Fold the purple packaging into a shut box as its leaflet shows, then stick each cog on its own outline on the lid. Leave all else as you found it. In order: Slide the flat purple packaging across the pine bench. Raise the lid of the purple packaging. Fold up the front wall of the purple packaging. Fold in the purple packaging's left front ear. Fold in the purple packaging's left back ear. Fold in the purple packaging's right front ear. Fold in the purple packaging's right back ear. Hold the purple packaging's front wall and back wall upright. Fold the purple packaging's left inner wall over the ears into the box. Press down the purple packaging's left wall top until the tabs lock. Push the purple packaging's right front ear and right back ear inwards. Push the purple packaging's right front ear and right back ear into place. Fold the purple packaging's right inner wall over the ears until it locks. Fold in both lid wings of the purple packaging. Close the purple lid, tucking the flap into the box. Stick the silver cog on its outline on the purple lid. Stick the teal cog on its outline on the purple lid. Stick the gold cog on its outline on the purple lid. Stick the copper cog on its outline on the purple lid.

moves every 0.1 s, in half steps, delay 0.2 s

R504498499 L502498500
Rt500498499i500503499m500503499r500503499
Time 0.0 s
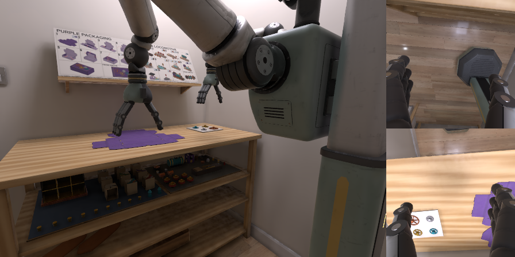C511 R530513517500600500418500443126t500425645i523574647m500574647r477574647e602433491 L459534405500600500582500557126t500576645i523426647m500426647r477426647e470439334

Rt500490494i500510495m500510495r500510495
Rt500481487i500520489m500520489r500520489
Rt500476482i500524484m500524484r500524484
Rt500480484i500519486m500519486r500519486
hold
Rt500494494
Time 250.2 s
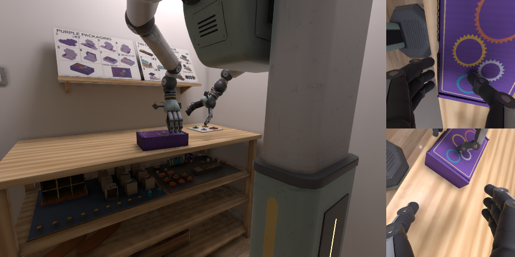C511 R510537515441574470422457546110t500435645i523563647m500563647r477562647e608447493 L480549479508599485455517588054t500537644i523465647m500465647r477465647e457442425

Rt500498500i500507499m500501500r500507499 Lt500505502
Rt500495500i500518495m500505500r500518496
Rt500492500i500530489m500508500r500530489
Ri500529486m500509500r500529486 L501516490
Rt500494500i500519488
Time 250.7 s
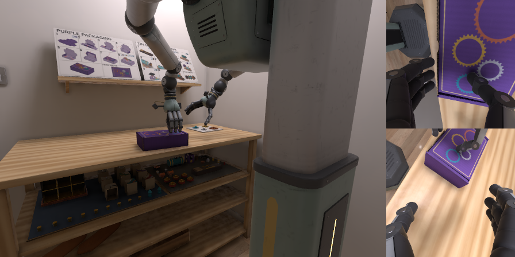C511 R510537515440574470423457546117t500432645i523575645m500567647r477575645e608447493 L479549479508599485455517588054t500537645i523465647m500465647r477465647e457442425

Rt500496500i500511492r500510493
Ri500506495r500506495
Ri500504497r500504497
R504500499502498500500t500502500m500498500 L501512490
R525500505509492495500t500506500m500495500 L500490488
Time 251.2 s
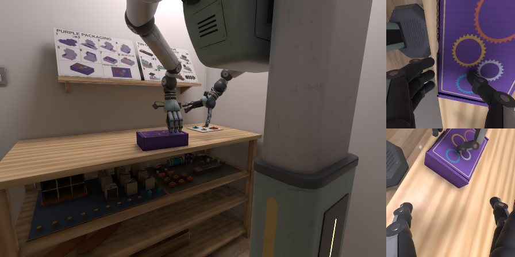C511 R510537515440574470423457546126t500424645i523601630m500574647r477601630e608447493 L479549479508599485455517588054t500537645i523465647m500465647r477465647e457442425

R550500511519486491500t500509500m500492500e512470498 L499464490
R568500513525480488500t500510500m500490500 L493444493t500500501
R578498511526476484500t500510500m500490500 L484440490500500500500t500497499
R583500513526474482500t500508500m500490500 L457446480507500503500t500496499
R583502516528472482500t500506499m500489499e521490493 L427454472513500504500
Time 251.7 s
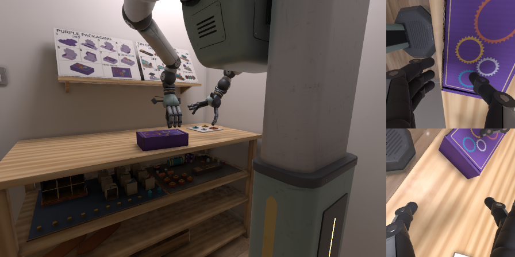C511 R522538519449582475415457530111t500435646i523603629m500563647r477603629e611442492 L479541478509598483456519588058t500541647i523465647m500465647r477465647e456438424

R585504518525470480500t500506499m500489500e521500493 L400460464516498502500t500498499
R585504518523470479500t500506499m500489500e520496495 L387462455518498501500
R586502520523468479500t500507499m500489496e517498494 L384464450518500501500e399474411
R585504516523468479500t500508500m500489491e517500492 L391466445514500500500e412482409
R585506516519470479500t500509500m500489487 L405468441510500497500e429484413
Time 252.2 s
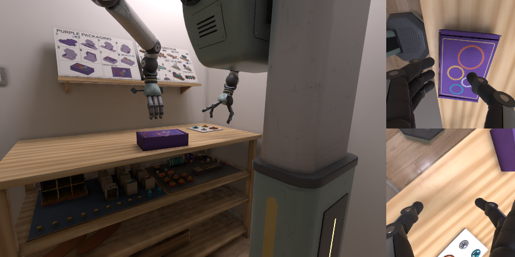C511 R546539524471594485405470496085t500444645i523603629m500547647r477603629e619438489 L454529470506600497454505589054t500537645i523465647m500465647r477465647e433426409

R579502517517472479500t500509498m500490488 L416468437507500493500e442484415
R571502516515474480500t500509494m500490492e510504497 L423472430505500491500e449486414
R558502510512476482500t500509491m500490497e508510497 L427474426503500492500
R537502505507486489500t500509488m500491499 L430476423505500491500
R512498500503496495500t500509489m500495500 L435478424505500489500
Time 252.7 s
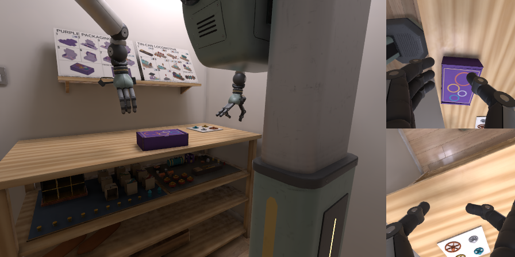C511 R568540529491600496406491467055t500457642i523603629m500529631r477603629e624438486 L430521453511599506455500589053t500536645i523465647m500465647r477465647e413420383

Rt500510493m500497500 L440478430503500492500
R497498496t500508496 L447480441503500493500
Rt500507499 L471490464501500496500
Rt500506500
Rt500505500i500499501m500498499 L502498500
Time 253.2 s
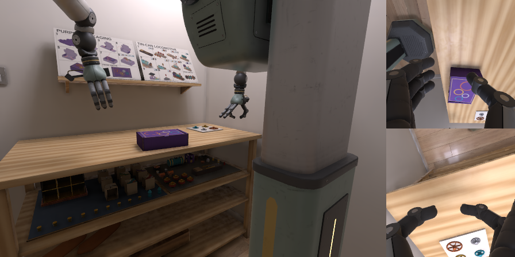C511 R571540530495600498407495463033t500471628i523603629m500522631r477603629e626439486 L414515436519598509455500589053t500536645i523465647m500465647r477465647e404420359

Rt500506499i500497503m500494498r500497502
Rt500501500i500499500m500501500r500499500
Ri500501499m500502501r500501499
R497496496i500502498 L499498496
L497498496
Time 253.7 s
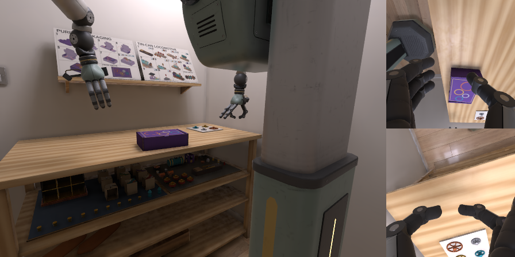C511 R571541530495600498407495463025t500477628i523601631m500520630r477601631e625439486 L414515436519598509455501589053t500536645i523465647m500465647r477465647e404420358

hold
hold
hold
B502497504
B507489516
B514478533
